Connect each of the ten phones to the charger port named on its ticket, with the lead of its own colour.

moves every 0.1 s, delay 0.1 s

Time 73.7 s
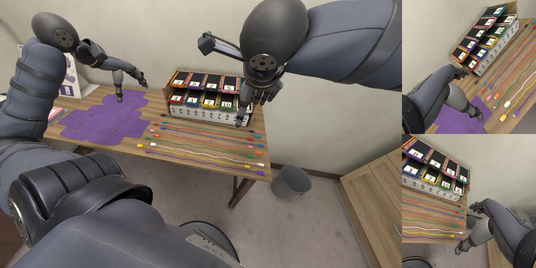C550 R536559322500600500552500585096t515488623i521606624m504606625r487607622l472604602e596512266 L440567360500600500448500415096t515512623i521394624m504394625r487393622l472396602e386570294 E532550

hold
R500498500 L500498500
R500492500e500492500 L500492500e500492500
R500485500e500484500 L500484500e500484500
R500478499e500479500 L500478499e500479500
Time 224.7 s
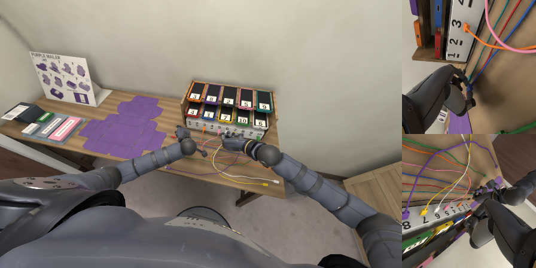C555 R536626341491520597417553481000t521544580i518547624m506543574r490541566l478538559e618602247 L473660352444581519476507403004t518467606i518440608m507455564r490458557l478459552e422617283 E514555

L502499501500508500500
L502498502500511500500
L502498503500514499500e482489504
L503497503499517499500
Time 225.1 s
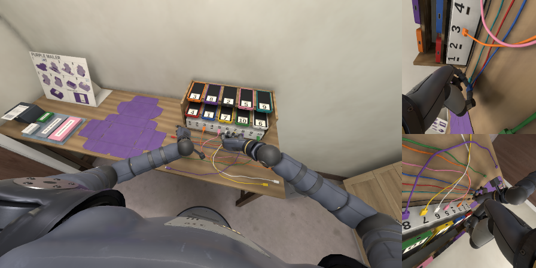C555 R536626341491520597417553481000t521544580i518547624m506543574r490541566l478538559e618602247 L473660353447581526464507407004t518467606i518440608m507455565r490458557l478459552e418616283 E514555

L504497504499518499500
L504496504500519499500
L504496504500519499500
L503497504499519499500t500496499i501504498
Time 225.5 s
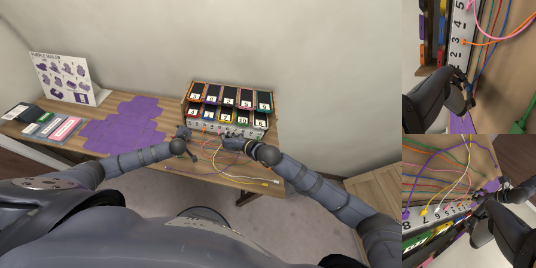C555 R536626341491520597417553481000t521544580i518547624m506543574r490541566l478538559e618602247 L475658355455581537444507418004t518467606i518440608m507455565r490458557l478459552e410610284 E514555

L503497504499519499500i501503498
L503496504499518500500i501504498
R498501500 L504496504499518500500i500503498
R491504501 L504497504499519499500
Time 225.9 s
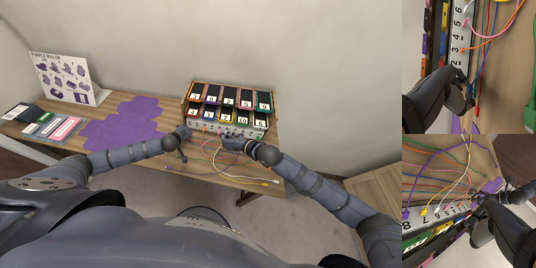C555 R536626341491520597417553481000t521544580i518547624m506543574r490541566l478538559e619602247 L477657357468582548421506438004t517467606i518440608m507455565r490458557l478459552e403603286 E514555

R481509502 L504497505500519499500
R468515502 L503497504499519500500t501496498i501505498
R459519503 L503497504499519500500i501504498m500500499r500500499
R453521503 L503497505499519499500i501505498l500499499
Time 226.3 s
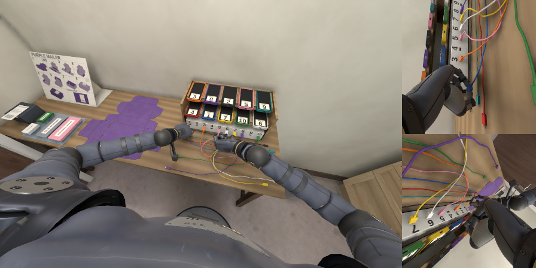C555 R529630341491520597417553481000t521544580i518547624m506543574r490541566l478538559e612607249 L479656359481582553409505460004t518467606i518439608m507455565r490458557l478459552e397595290 E514555

R452522503 L504497504499519499500t500496498i501504498
R451523503e453523506 L504496504499518500500i501505498r500499499
R453522504e453519506 L504496503499518500500i501504498
R459520506e459513507 L504497503499518500500
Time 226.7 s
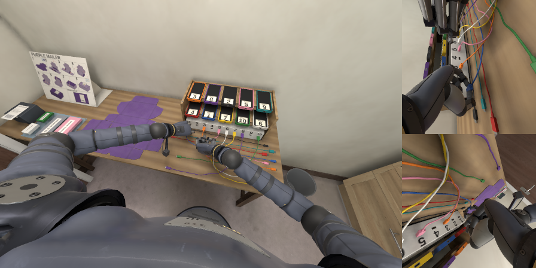C555 R506640343491520598417553481000t521544580i518547624m506543574r490541566l478538559e593618253 L482654361498583556401505489004t518467606i519440608m507455564r490457556l478458551e395585296 E514555

R466519508499499499500e466508508 L504498503499517500500t500494497i500506497m500500499
R477516509e475504508 L505499503499514499500
R485512510500500500500e483501507 L505499504499511500500t500493497i501507497
R490510510 L503500504499509500500t500495498i501505498
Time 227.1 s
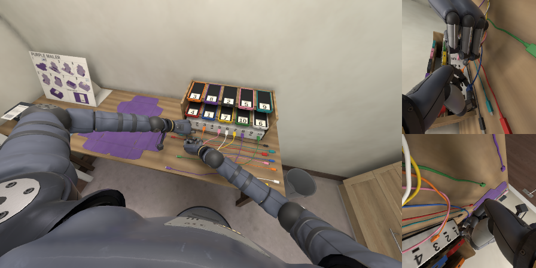C555 R493648346491521597418553480000t521544580i518547624m506543574r490541566l478538559e578622255 L485653363512583554401506512004t517467606i518440608m507455563r490457556l478458551e399569308 E514555

R491509510 L499501507499506501500t501496498i501504498
R490510510 L498504511499504502500t501497499
R491508508 L500505509m500500501r500500501l501500501
R495504504 Lr500501501l501501501
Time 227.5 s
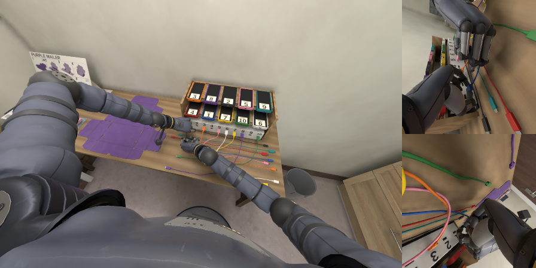C555 R489651350491520597418553481000t521544580i518547624m506543574r490541566l478538559e572621258 L485654366515584553402505520004t518467606i518440608m507455563r490457556l478458551e411553321 E514555

L501501500500500500500m500500502
Li500503499
hold
hold
